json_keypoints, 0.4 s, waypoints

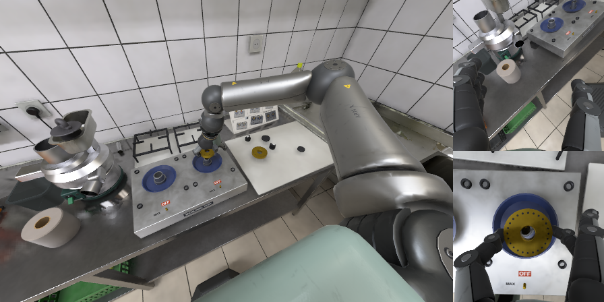R 607 -147 983, 37 3 -93, 14 -99 2, 62, tips 0 -41 144, 23 83 143, 0 38 146, -23 81 144. L 280 479 1159, 73 -46 -51, -65 -70 -30, 126, tips 0 76 145, 23 -74 147, 0 -74 147, -23 -74 147. Base. Head -24 45. Camera 128 -30 1472, 65 -28 -71, -40 -92 0
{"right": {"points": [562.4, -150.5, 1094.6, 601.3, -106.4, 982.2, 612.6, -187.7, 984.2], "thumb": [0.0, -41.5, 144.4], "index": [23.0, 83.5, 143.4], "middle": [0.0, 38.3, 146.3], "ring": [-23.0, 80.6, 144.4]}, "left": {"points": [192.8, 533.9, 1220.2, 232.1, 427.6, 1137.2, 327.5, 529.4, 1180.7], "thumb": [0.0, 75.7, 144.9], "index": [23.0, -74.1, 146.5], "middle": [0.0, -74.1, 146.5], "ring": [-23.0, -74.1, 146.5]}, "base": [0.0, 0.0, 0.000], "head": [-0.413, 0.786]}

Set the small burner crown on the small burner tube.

{"right": {"points": [561.1, -145.1, 1085.1, 601.1, -107.1, 973.4, 610.9, -173.7, 974.5], "thumb": [0.0, -5.3, 133.8], "index": [23.0, 88.2, 140.0], "middle": [0.0, -13.0, 124.3], "ring": [-23.0, 80.3, 144.5]}, "left": {"points": [192.4, 533.3, 1220.6, 231.8, 427.0, 1137.5, 327.1, 528.7, 1181.2]}}
